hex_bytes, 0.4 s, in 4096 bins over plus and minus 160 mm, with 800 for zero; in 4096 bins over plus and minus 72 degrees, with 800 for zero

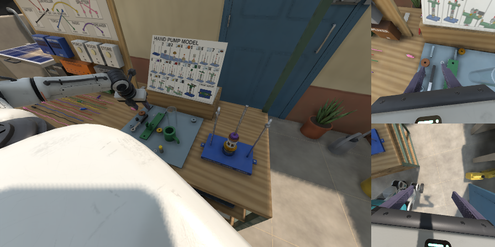R 459 183 -159, 0 100 0, 71 0 -70, 128. L -237 451 566, 2 87 50, 100 0 -5, 55. Base. Head 45 46. Camera 550, 0 71 70, 100 0 0

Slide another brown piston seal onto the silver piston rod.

80080080080080080000083A65CAC4800800800922800800800800800
